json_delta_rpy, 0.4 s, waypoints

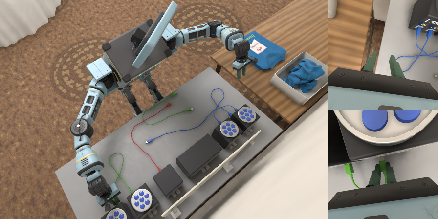R 667 -578 53, 34 0 -94, 0 -100 0, 15. L 548 486 162, 34 0 -94, 0 -100 0, 36. Base. Camera 917 -373 1233, -40 26 -88, 61 79 -4

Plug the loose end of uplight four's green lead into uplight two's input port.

{"right": {"position": {"x": 20.1, "y": 0.5, "z": 0.8}, "grip": 0.00}, "left": {"position": {"x": -0.1, "y": 0.0, "z": 0.0}}}
